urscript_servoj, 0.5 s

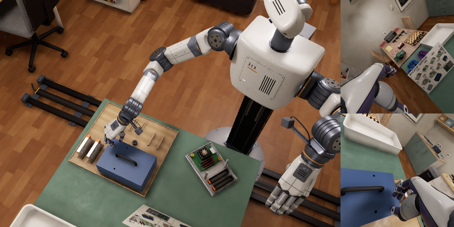R joints 18 44 -19 96 23 -71 45, 576 -398 143, 1 2 -100, 91 -41 0, 21, tips 15 29 125, 24 64 125, 6 65 125, -10 41 66, -22 39 60. L joints 109 54 -66 104 82 -102 47, 522 259 603, 0 0 -100, -100 0 0, 96, tips 15 12 123, 21 -106 124, 4 -106 125, -13 -107 122, -28 -104 102. Torso joints 783. Base. Camera 954 171 1487, -42 -30 -86, -62 79 3
servoj([0.3194, 0.7729, -0.3365, 1.6764, 0.4007, -1.2322, 0.7847]) # right
rq_move(200) # right
set_thumb([0.015, 0.029, 0.125]) # right
set_index([0.024, 0.064, 0.125]) # right
set_middle([0.006, 0.065, 0.125]) # right
set_ring([-0.010, 0.041, 0.066]) # right
set_little([-0.022, 0.039, 0.060]) # right
servoj([1.9000, 0.9414, -1.1482, 1.8099, 1.4268, -1.7719, 0.8148]) # left
rq_move(0) # left
set_thumb([0.015, 0.012, 0.123]) # left
set_index([0.021, -0.106, 0.124]) # left
set_middle([0.004, -0.106, 0.125]) # left
set_ring([-0.013, -0.107, 0.122]) # left
set_little([-0.028, -0.104, 0.102]) # left
set_torso([0.783])
set_base([0.000, 0.000, 0.0000])

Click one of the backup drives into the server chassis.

servoj([0.6433, 0.5195, -0.3254, 1.1366, 0.0056, -1.4600, 1.2306]) # right
set_thumb([0.015, 0.028, 0.124]) # right
set_little([-0.020, 0.039, 0.060]) # right
servoj([1.8995, 0.9418, -1.1482, 1.8095, 1.4269, -1.7711, 0.8144]) # left
set_base([0.000, 0.000, 0.0001])
